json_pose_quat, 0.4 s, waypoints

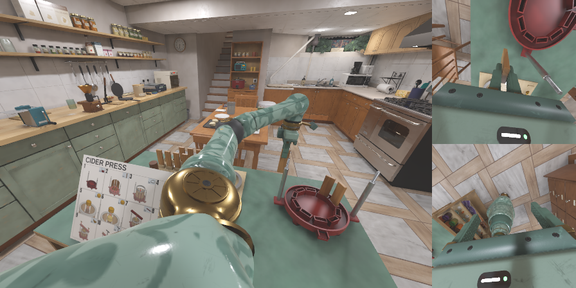R 298 -395 270, 0 1 -100, -57 -82 -1, 110. L 424 636 208, -1 -1 -100, -37 -93 1, 11. Base. Head 84 28. Camera 73 91 558, 9 88 -46, 100 -10 0
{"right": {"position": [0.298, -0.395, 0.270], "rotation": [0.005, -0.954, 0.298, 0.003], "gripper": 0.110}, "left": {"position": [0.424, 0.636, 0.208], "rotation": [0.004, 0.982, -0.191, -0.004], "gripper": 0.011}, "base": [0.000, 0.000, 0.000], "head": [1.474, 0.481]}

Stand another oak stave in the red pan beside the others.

{"right": {"rotation": [0.006, -0.954, 0.298, 0.004]}, "left": {"position": [0.540, 0.567, 0.183], "rotation": [0.004, 0.981, -0.195, 0.000], "gripper": 0.000}, "head": [1.472, 0.481]}
